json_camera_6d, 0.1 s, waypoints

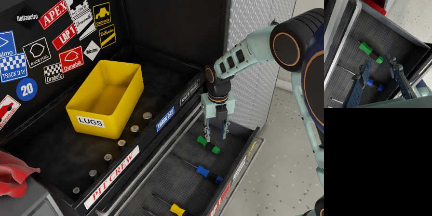R 191 94 1068, 8 71 70, 98 -19 8, 44. Camera 909, -8 -71 -70
{"arm": {"position": [0.191, 0.094, 1.068], "rotation": [-0.188, -0.676, 0.712, 0.979, -0.189, 0.079], "gripper": 0.044}}

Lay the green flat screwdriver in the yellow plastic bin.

{"arm": {"position": [0.187, 0.096, 1.071], "rotation": [-0.355, -0.630, 0.691, 0.932, -0.298, 0.206], "gripper": 0.044}}
